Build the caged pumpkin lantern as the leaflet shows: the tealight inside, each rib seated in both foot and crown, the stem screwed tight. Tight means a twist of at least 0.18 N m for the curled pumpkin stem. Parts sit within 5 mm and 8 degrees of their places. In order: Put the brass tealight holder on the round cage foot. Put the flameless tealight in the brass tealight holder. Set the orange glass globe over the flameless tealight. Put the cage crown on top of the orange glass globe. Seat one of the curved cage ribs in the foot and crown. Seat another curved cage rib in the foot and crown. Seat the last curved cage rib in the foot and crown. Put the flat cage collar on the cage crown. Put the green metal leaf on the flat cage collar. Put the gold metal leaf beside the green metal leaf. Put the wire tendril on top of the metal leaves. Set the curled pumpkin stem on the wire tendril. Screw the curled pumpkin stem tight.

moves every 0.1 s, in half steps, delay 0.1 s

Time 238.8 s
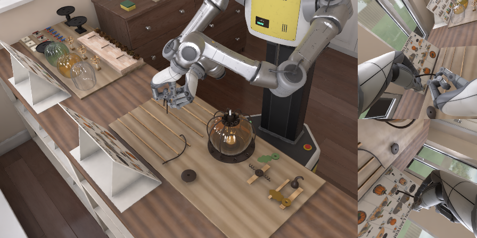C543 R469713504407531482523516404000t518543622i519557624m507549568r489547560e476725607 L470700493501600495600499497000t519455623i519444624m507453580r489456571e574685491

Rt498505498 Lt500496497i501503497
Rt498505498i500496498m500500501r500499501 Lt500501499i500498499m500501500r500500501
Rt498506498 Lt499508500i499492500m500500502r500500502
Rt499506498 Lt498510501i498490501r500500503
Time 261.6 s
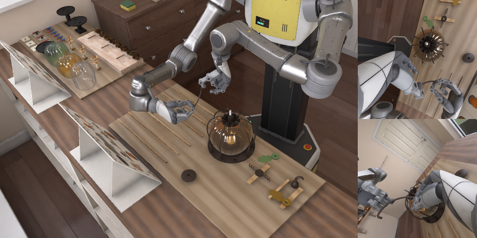C543 R493729511598505522521511403000t518543623i519557624m507548568r489547560e485729600 L506713518429571502429430490012t516469622i518429624m507453580r489456572e596675476

R503498503493510504500t500511495 L481512503505490496500t500499500i500503500r500501500
Rt500511495 L483516501i500502500r500500501
Rt500511495 L486514502t501493499i501506498m500500498r500499498
Rt500511495 L493510501t500499500i500501500m500500501r500499500
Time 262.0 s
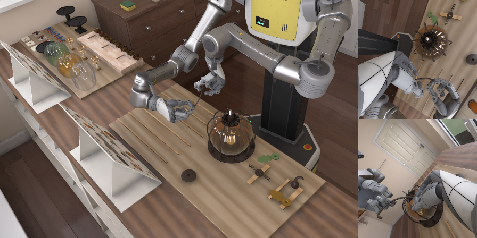C543 R493729512599509514514506401000t518543623i519557624m507548568r489547560e486732604 L502716518432573500428433482009t517468622i518432624m507453580r489457572e592676478

Rt500511495 L497504500t500499500i500502500m500500501
Rt500511495 Lt500496499i501505499m500500499r500500499
Rt500511495 Lt500500501i500500501m500500501r500501500
Rt500511495 Li500499501
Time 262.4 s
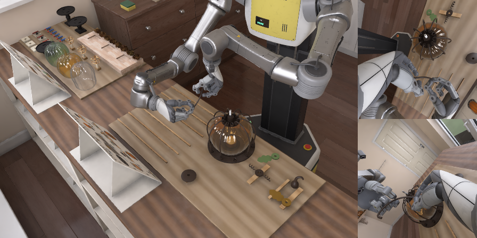C543 R493729511599508514514506401000t518543623i519557624m507548568r489547560e486732604 L500718518431573500428432482004t517465622i519435623m507453579r489456571e591677478

Rt500511495 Li499497501r500500501
Rt500511495 Lt500497500i500504500
Rt500511495 L503498503t501494500i501506500
Rt500511495
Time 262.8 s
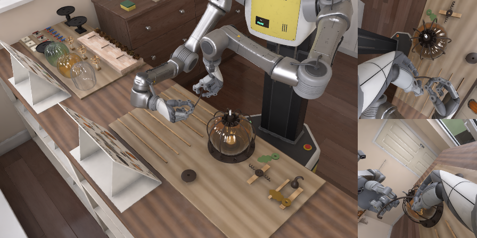C543 R493729511599508514514506401000t518543623i519557624m507548568r489547560e486732604 L500718518431573500428432482003t517464623i518436624m507453580r489457571e591677478

Rt499511495 Lt501495500i501506500
Rt499511495 Lt501494500i500506500
Rt499511495 Lt500499499i500501499
Rt499511495 Lt501495498i501504497m500500499r500500499
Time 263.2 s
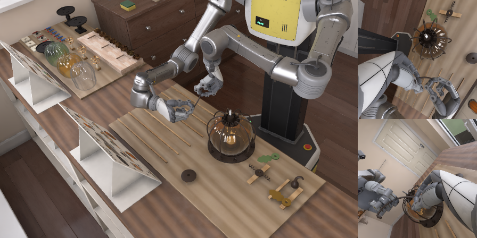C543 R493729511599508514514506401000t518543623i519557624m507548568r489547560e486732604 L500718518431573500428432482000t518458623i519441625m507453580r489456571e591677478

Rt499511495 Lt501492496i502508494m500500497r500500497
Rt499511495 Lt501489496i502511494
R501498502t499511495 Lt501490496m500500496r500500497
Rt499511495 Lt501490496m500500497r500500497
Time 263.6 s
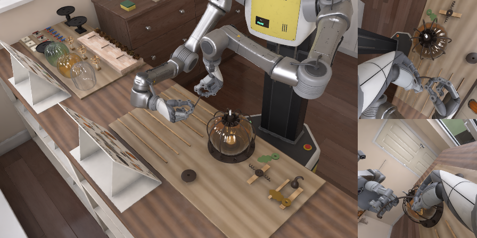C543 R493729511599508514514506401000t518543623i519557624m507548568r489547560e486732604 L500718518431573500428432482000t518457622i520441623m507453578r489456569e591677478

Rt499511495 Lt501490496m500500497r500500497
Rt499511495 Lt501490496m500500497r500500497
Rt499511495 Lt501490496m500500497r500499497
Rt499511495
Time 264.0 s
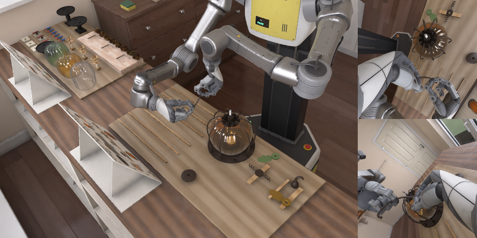C543 R492729511599508514514506401000t518543623i519557624m507548568r489547560e486732604 L500718518431573500428432482000t518457622i520441623m507453574r489456565e591677478

Rt499511495 Lt501490496m500500497r500499497
Rt499511495
Rt499511495 Lm500500497r500502501
Rt499511495
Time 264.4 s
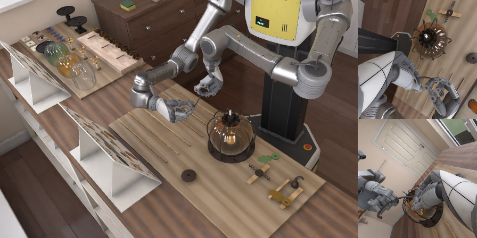C543 R492729512599508514514506401000t518543623i519557624m507548568r489547560e486732604 L500718518431573500428432482000t518457622i520441623m507453571r489455562e591677478

Rt499511495
Rt499511495 Lr500502501
Rt499511495
Rt499511495 Lr500502501
Rt499511495
Rt499511495
Rt499511495
Rt499511495
Rt499511495
Rt499511495
Rt499511495
Rt499506497i501495497
R503498500501498502500t500499500i500499500
Ri500501500
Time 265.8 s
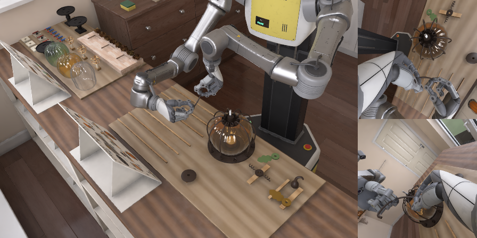C543 R492729512599508514514506401000t518543623i519557624m507548568r489547560e486732604 L500718518431573500428432482000t518457622i520441623m507453569r489460565e591677478

R501498502500502500500t500499500
Rt500499500i500502500m500500501
R504498502500498500500t499496500i499505500m500500502r500498505
R494496500500498500500t499493500i499508500m500499508r500497507
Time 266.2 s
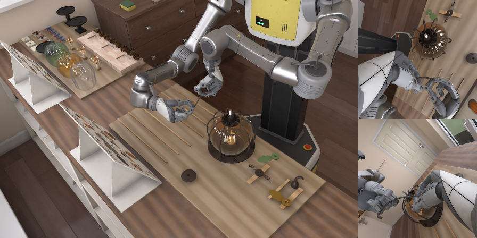C543 R492729511599509514514507401000t518542623i519558624m507548568r489547560e486732604 L500718518431573500428432482000t518457622i520441623m507453569r489460565e591677478

R479494497t499492499i499509500m500499505r500497507
R464496491500502506500m500499508r500499506 L507500496
R456498482498500513500m500500506 L518500490500500497500
R463504466495498525500r500500503 L521498469502500490500
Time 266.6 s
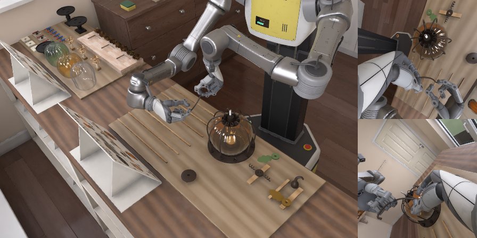C543 R488729510598510515514507401007t517534622i518567624m507547575r489543568e483728601 L501718518431573499428432482000t518457622i520441623m507453569r489460565e591677478

R480512449492494541500 L515496440501500483500
R494516440490492553500 L507494418501498476500
R502518438489494559500 L501494408500496472500
R507520437488494560500 L502498407500492469500e471448509
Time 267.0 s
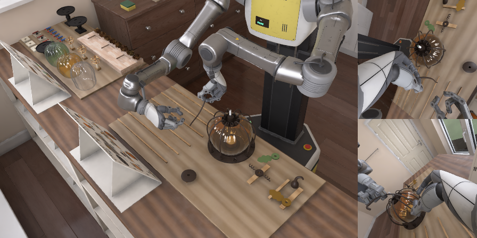C543 R482733500592536517516505401008t517533622i518568624m507547580r489543571e479715589 L504718506441580500421442481000t518457622i520441623m507453569r489460565e593673477

R511522438485492560500 L512500409500488469500
R514522439484492558500 L530504415500484469500e481444506
R515524437484494558500 L551518428500484469500e493446504
R515524437484494558500 L565526437501488473500e503468497
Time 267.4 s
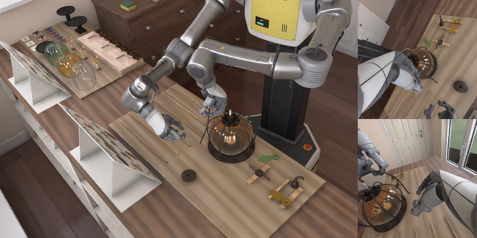C543 R482740486567572516520503402008t517533622i518568624m507547580r489543571e482708580 L507720486461592498411462474000t518457622i520441623m507453569r489460565e589663478

R516526439481494558500 L573534446505498475500e509486495
R514530439481492558500 L571538453508506475500e506498498
R515536440480492556500 L564540459510512478500e500514497
R513548447482494550500 L549540474509512482500e497526500
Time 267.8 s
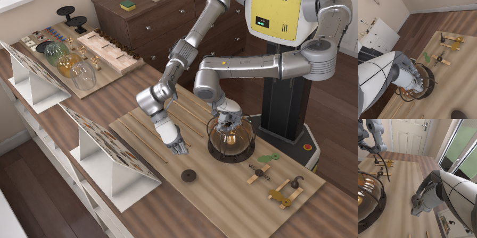C543 R483747472531595508525500403008t517533622i518568624m507547580r489543571e487707574 L523727474480598501406481471000t518457622i520441623m507453569r489460565e592657476

R514560457484496540500 L530534493505508488500e493524504
R510560471488496529500 L515522506
R505548488492498515500 L505508506500502497500
R506528498495500507500
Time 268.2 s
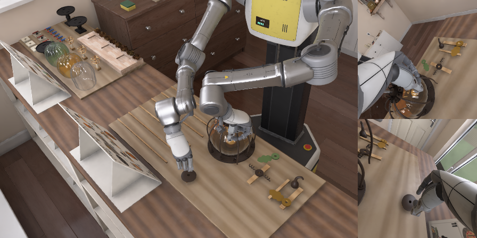C543 R483759462502600499529498404008t517533622i518568624m507547580r489543571e494710571 L531735470489599507403491476000t518457622i520441623m507453569r489460565e593661476

R503512503
hold
hold
hold
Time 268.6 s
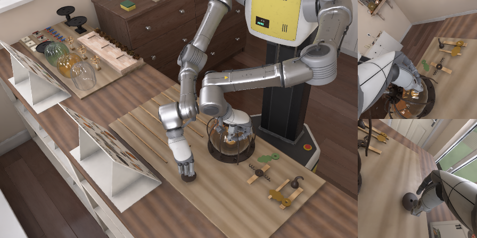C543 R483763461499600497529497404008t517533622i518568624m507547580r489543571e495712571 L531735471490599507403492476000t518457622i520441623m507453569r489460565e593661476

hold
hold
R501496504
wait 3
Rt499496500i499504500 L499498511500498500500
Rt499493501i499507500 L497500521500496500500
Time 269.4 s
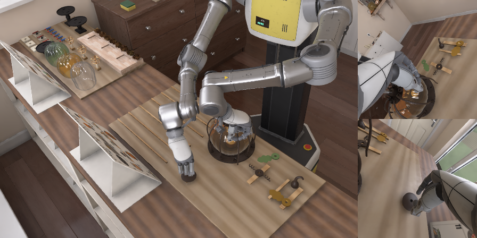C543 R483763461499600497529497404008t517533622i518568624m507547580r489543571e495712571 L531735470490599507403492476000t518457622i520441623m507453569r489460565e593661476

Rt498490501i498510500 L495504531502494499500
Rt498489500i498511500 L495506538503492500500
Rt498489503i499511503 L496508535
Rt498489505i500511506 L498506528502496499500
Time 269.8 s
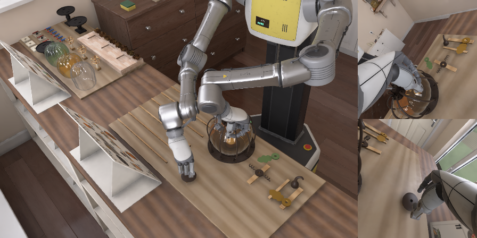C543 R483763461499600497529497404023t515524623i517578624m507547580r489543571e495712571 L529736476490599507404492472000t518457622i520441623m507453569r489460565e592662476

Rt498491507i500508507 L500502518
Rt498493505i500504504 L501500510
Rt500498502
Rt500498500
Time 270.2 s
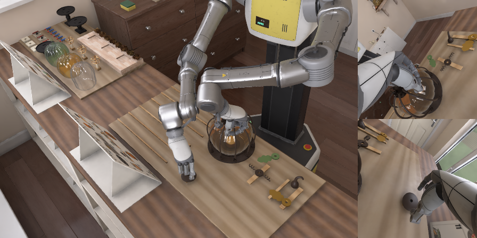C543 R483763461499600497529497404041t513512629i516590631m507547580r489543571e495712571 L529738480490599508405493470000t518457622i520441623m507453569r489460565e591663477

Rt500501500
hold
R501498504t500501500
hold
